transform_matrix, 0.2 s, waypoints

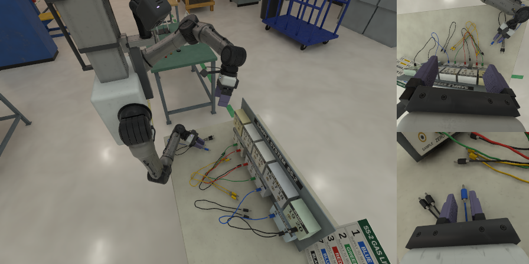R 332 -9 45, 72 -51 -47, -58 -81 0, 28. L 401 -165 524, -34 -21 -92, 17 94 -28, 94. Base. Camera 175 -768 1033, 13 66 -74, 96 -26 -6
right matrix: 0.388 -0.580 0.717 0.332 -0.272 -0.815 -0.512 -0.009 0.881 0.004 -0.474 0.045; gripper: 0.028
left matrix: -0.924 0.171 -0.341 0.401 0.252 0.944 -0.212 -0.165 0.286 -0.282 -0.916 0.524; gripper: 0.094
base: 0.000 0.000 0.000

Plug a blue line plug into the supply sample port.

right matrix: 0.388 -0.577 0.719 0.333 -0.272 -0.817 -0.509 -0.010 0.881 0.002 -0.474 0.042
left matrix: -0.924 0.171 -0.341 0.401 0.253 0.944 -0.212 -0.165 0.286 -0.282 -0.916 0.524
